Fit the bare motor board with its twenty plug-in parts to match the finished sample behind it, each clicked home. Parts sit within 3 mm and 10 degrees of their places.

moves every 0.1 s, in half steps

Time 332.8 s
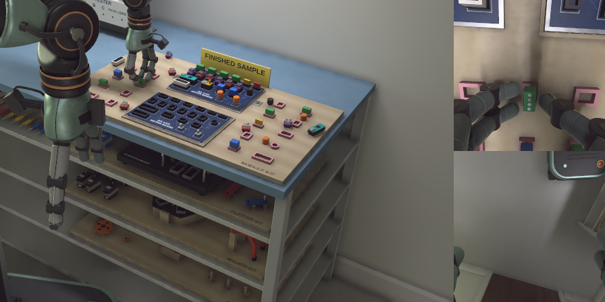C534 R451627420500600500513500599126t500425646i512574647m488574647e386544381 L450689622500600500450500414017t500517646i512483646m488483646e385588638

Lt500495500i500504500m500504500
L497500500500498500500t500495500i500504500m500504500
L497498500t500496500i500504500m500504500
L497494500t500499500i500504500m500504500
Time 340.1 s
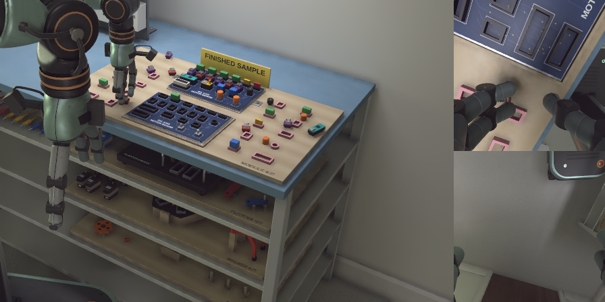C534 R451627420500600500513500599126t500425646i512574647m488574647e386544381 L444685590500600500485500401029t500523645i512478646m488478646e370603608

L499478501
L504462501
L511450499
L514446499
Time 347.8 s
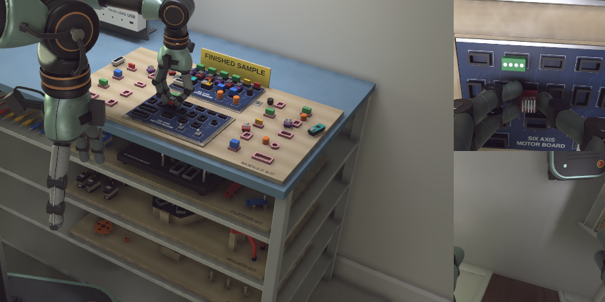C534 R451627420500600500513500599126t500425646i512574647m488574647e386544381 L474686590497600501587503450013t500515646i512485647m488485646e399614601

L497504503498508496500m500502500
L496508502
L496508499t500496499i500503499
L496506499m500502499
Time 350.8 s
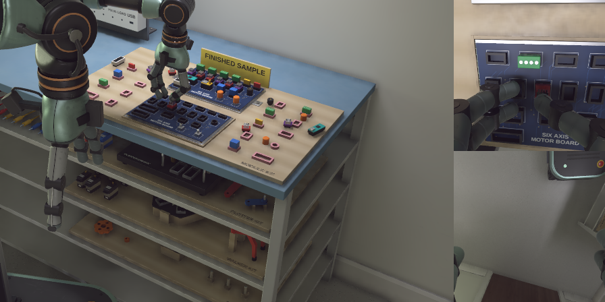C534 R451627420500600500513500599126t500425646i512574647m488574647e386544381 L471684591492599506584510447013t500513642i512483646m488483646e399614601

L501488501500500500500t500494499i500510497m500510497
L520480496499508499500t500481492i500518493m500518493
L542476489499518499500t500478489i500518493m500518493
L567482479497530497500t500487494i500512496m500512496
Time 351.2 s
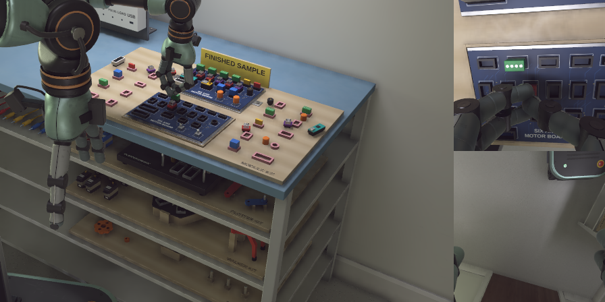C534 R451627420500600500513500599126t500425646i512574647m488574647e387544381 L477681590493600506580509440000t500502639i512496642m488496642e401615600

L589488475497540497500t500514507i500490505m500490505
L608490473496548496500
L613494473496552496500i500490503
L613498473494552495500
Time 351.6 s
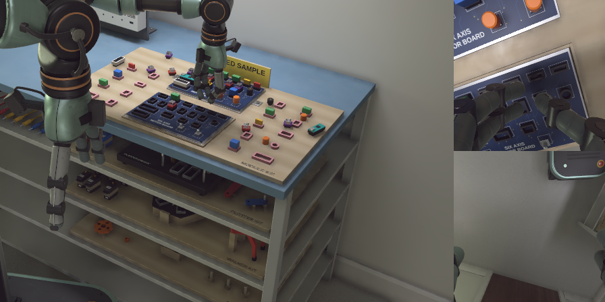C534 R451627420500600500513500599126t500425646i512574647m488574647e386544381 L499680584497600504555505417011t500515646i512487646m488486647e419616592

L612500471494552495500
L608502473496550496500
L602504473496548496500
L581512481496538496500
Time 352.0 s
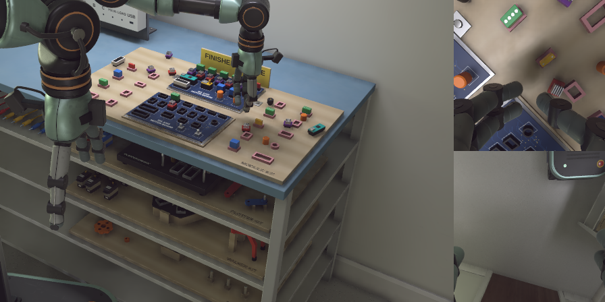C534 R451627420500600500513500599126t500425646i512574647m488574647e386544381 L521681579500600501524501403013t500516646i512485646m488486647e440611585

L557518487496526499500
L527520494499512499500
L508518500
L496512502
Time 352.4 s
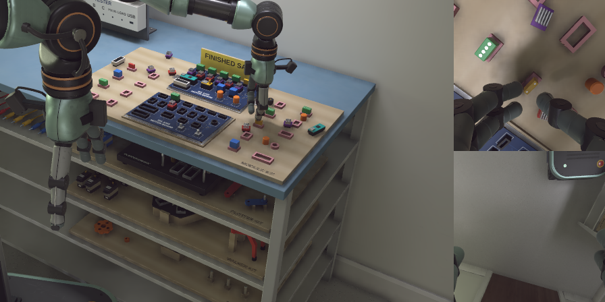C534 R452627420500600500513500599126t500425646i512574647m488574647e387544381 L527685577500600500516500401013t500516646i512485646m488486647e449606582

hold
hold
hold
L499506501
L499512501
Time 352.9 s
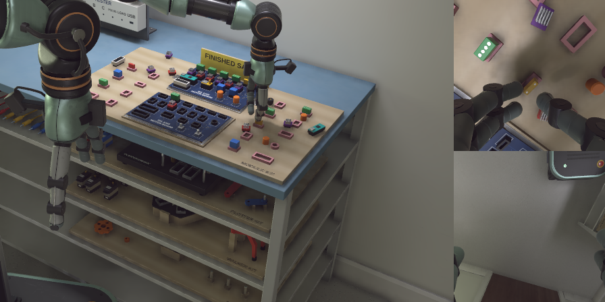C534 R451627420500600500513500599126t500425646i512574647m488574647e386544381 L527685577500600500516500401013t500516646i512485646m488486647e449606582

L499514501
L500514500
L499514501
L499510501
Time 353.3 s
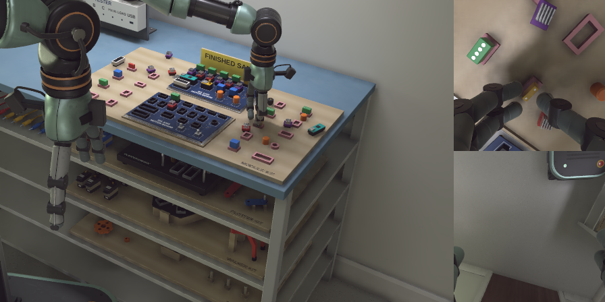C534 R451627420500600500513500599126t500425646i512574647m488574647e386544381 L527689577500600500516500401013t500516646i512485646m488486647e451605582

hold
hold
hold
L497498500500502500500t500494500i500504501m500506500
hold
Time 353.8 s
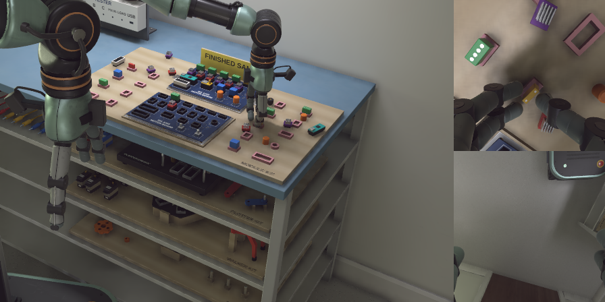C534 R451627420500600500513500599126t500425646i512574647m488574647e386544381 L527689577500600500515500401009t500513646i512487647m488488647e451605581

Lt500494500i500505500m500506500
Lt500494499i500506499m500506499
L499498501500498500500t500495500i500506500m500505500
Li500506500
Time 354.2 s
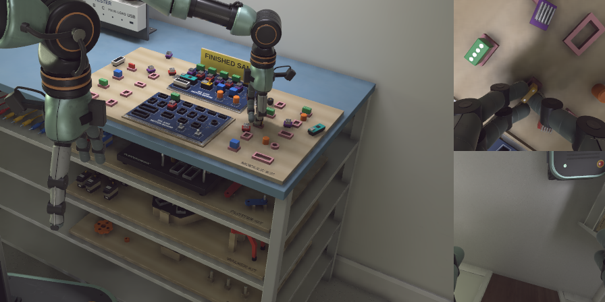C534 R451627420500600500513500599126t500425646i512574647m488574647e386544381 L527689577500600500516500401000t500508646i512491648m488494647e451605581

Lt500490495i500509496m500508497
Lt500479487i500518490m500515491
L499494501t500471479i500524485m500521486
L499486501t500473481m500519488
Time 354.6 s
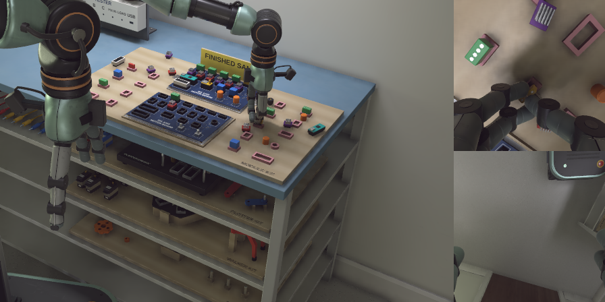C534 R451627420500600500513500599126t500425646i512574647m488574647e386544381 L527689577500600500516500401000t500503643i512492647m488500643e451605581

L497468503i500526485m500518489
L495454503t500475484i500527485m500517490
L481450507501498499500
L460460512503496497500
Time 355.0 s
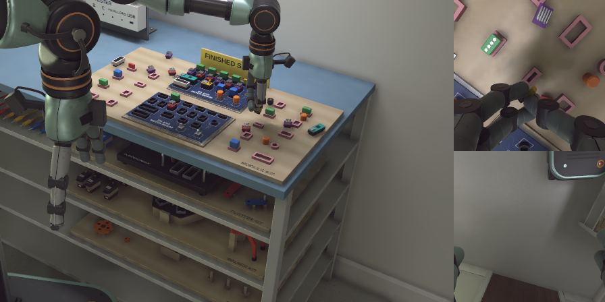C534 R452627420500600500513500599126t500425646i512574647m488574647e386544381 L525680577501600501517501401000t500503643i512492647m488501643e447608583

L434474519507492495500
L414486524511490494500
L402496528512488492500
L407504526512490492500
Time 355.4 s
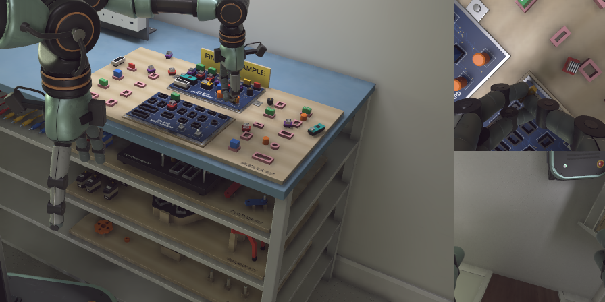C534 R451627420500600500513500599126t500425646i512574647m488574647e386544381 L508678582506599508524507403000t500503643i512492647m488501643e428615586

L423512523511492494500
L443520516508494497500
L471524509504496498500
L489526503t500476484i500528484
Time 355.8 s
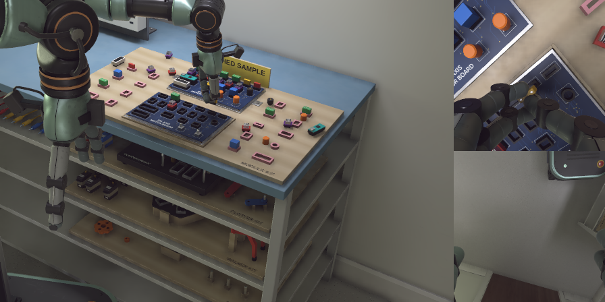C534 R451627420500600500513500599126t500425646i512574647m488574647e386544381 L498682585508599514528511405000t500503643i512492647m488501643e415617587

L499522501
L499516501
hold
hold
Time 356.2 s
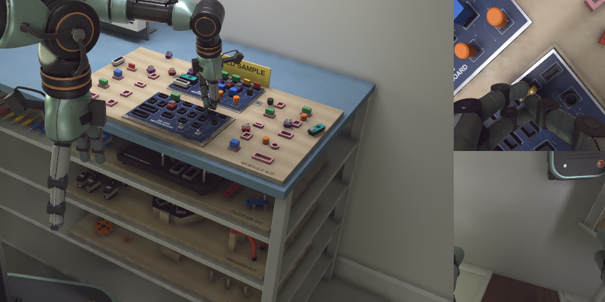C534 R451627420500600500513500599126t500425646i512574647m488574647e386544381 L498685585508599514528511405000t500503643i512492647m488501643e415617587

hold
hold
L499502499508496500500
L496506496514494499500
L497506495511494499500
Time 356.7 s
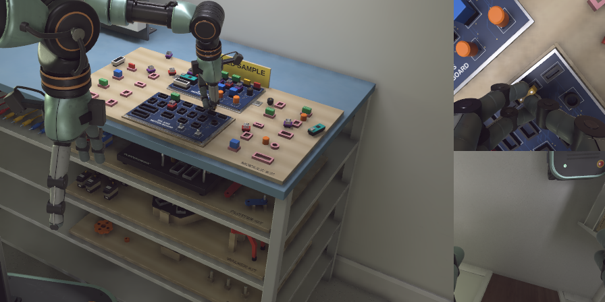C534 R451627420500600500513500599126t500425646i512574647m488574647e386544381 L498685584508598519530516406000t500503643i512492647m488501643e415618583

L499504499t500476485i500528483
L499504501
L497506503
L497510503
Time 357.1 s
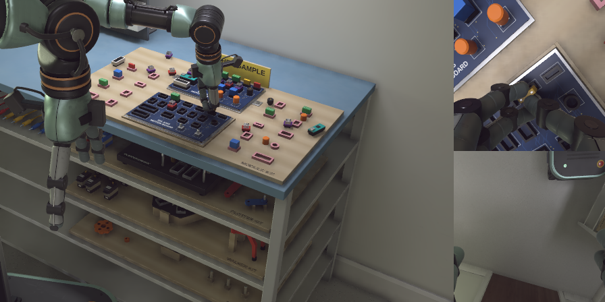C534 R451627420500600500513500599126t500425646i512574647m488574647e386544381 L498686584508597521531518407000t500503643i512492647m488501643e415618582

L497514503
hold
hold
Lt500477486i500529483
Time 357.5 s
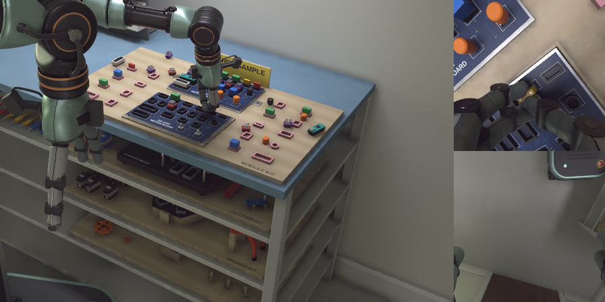C534 R451627420500600500513500599126t500425646i512574647m488574647e386544381 L498687584508597521531518407000t500503643i512491646m488501643e416618582

hold
L497512503
L497516503
L497522503
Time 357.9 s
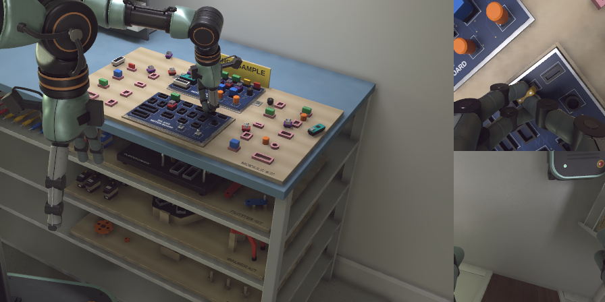C534 R451627420500600500513500599126t500425646i512574647m488574647e386544381 L498687584508597521531518407000t500502643i512491646m488501643e415618582

L499526501
L497526503t500475482i500525486
L496524504
hold
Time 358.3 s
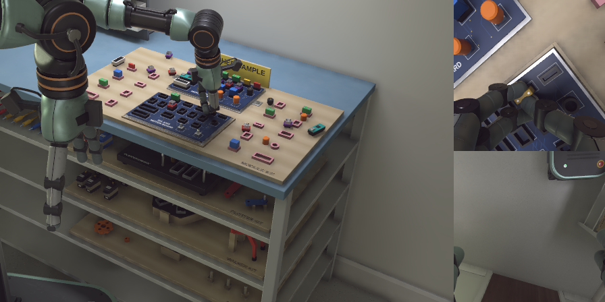C534 R451627419500600500513500599126t500425646i512574647m488574647e386544381 L498688583509597521531517407000t500500641i512490647m488501643e416617582

L496522507t500478485
L496520507
L495508509
L495496509
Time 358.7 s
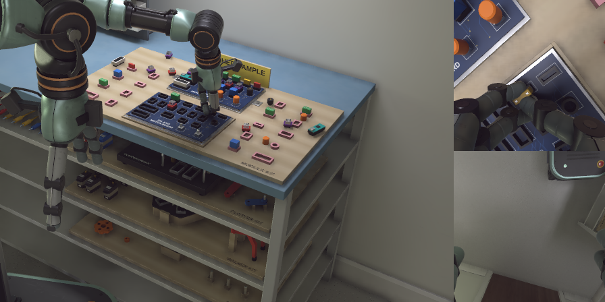C534 R451627420500600500513500599126t500425646i512574647m488574647e386544381 L498689583509597521531517407000t500500641i512489647m488502643e416618582

L496494507
hold
L496496504
hold
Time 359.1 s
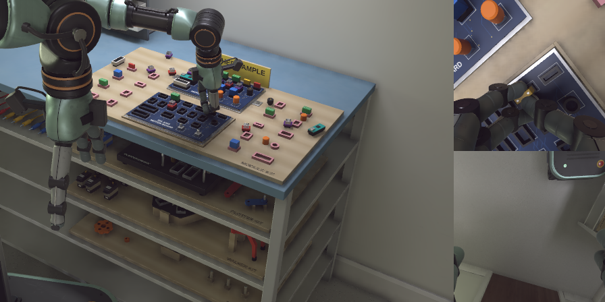C534 R452627420500600500513500599126t500425646i512574647m488574647e387544381 L498688584507598521531517407000t500501642i512490647m488502643e416618582

Lt500482489i500521491m500512494
L497500503t500494497i500507498m500504498
L499502501t500501500i500499500m500499500
Lt500502500i500498500m500498500
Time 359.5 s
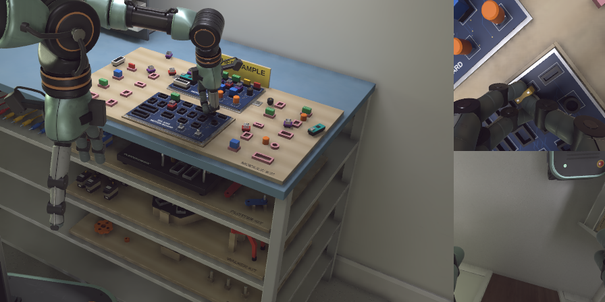C534 R451627420500600500513500599126t500425646i512574647m488574647e387544381 L498688584508598521531518407000t500502642i512489648m488500644e416618582

L499502501t500503500i500497499m500498499
Lt500503500i500498499m500498499
hold
Li500499499m500498500
L499496501t500503501
